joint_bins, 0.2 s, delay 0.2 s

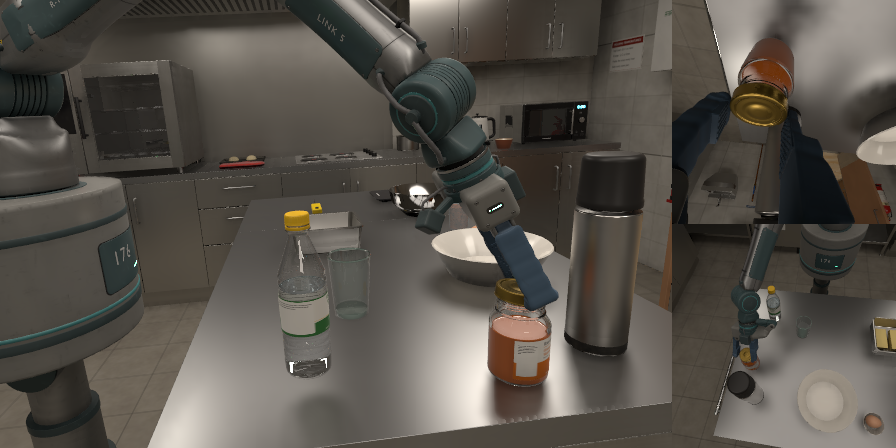R joints 25 61 73 30 24 -43, 755 -286 120, 46 1 -89, 12 99 8, 59. Torso joints 383. Camera 480 -783 338, 9 96 -25, 99 -11 -6

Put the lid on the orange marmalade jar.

129 128 132 160 124 96 140 128
